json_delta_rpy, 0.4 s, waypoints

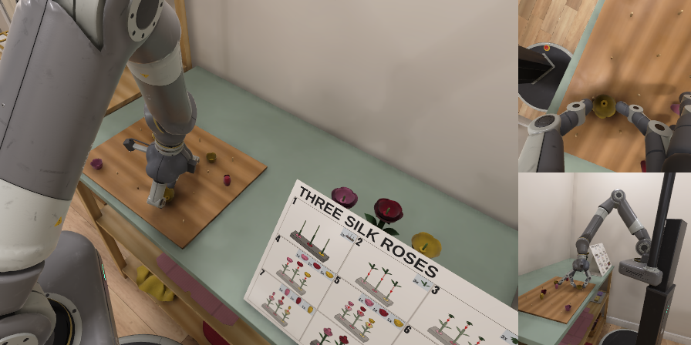R 322 346 43, -15 15 -98, 65 76 1, 39, tips 0 -33 176, 30 122 159, 0 29 178, -30 122 159. Camera 268 -271 764, 31 60 -74, 91 -42 3

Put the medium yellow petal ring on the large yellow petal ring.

{"arm": {"position": {"x": 14.1, "y": -1.7, "z": 26.8}, "grip": 0.14, "thumb": {"thumb_x": 0.0, "thumb_y": 10.0, "thumb_z": -3.0}, "index": {"index_x": 0.0, "index_y": -12.5, "index_z": 9.6}, "middle": {"middle_x": 0.0, "middle_y": -14.0, "middle_z": -4.0}, "ring": {"ring_x": 0.0, "ring_y": -12.8, "ring_z": 9.8}}}
